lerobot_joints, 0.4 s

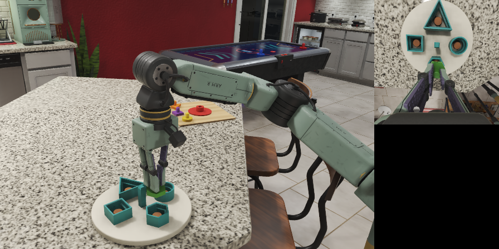R joints 78 110 -75 84 -71 106 -100, 669 -288 122, 0 -1 -100, -93 -37 0, 14. Torso joints 619. Base. Camera 831 313 514, -33 -86 -38, -94 35 2
{"j1.pos": 78.4, "j2.pos": 110.3, "j3.pos": -74.9, "j4.pos": 84.2, "j5.pos": -70.9, "j6.pos": 106.1, "j7.pos": -100.3, "grip.pos": 12, "t1.pos": 618.8, "forward.pos": 0.0, "left.pos": 0.0, "turn_left.pos": 0.0}

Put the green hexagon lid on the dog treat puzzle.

{"j1.pos": 78.8, "j2.pos": 109.4, "j3.pos": -75.1, "j4.pos": 86.2, "j5.pos": -70.8, "j6.pos": 105.1, "j7.pos": -99.0, "grip.pos": 7, "t1.pos": 618.8, "forward.pos": -0.2, "left.pos": -0.1, "turn_left.pos": 0.0}
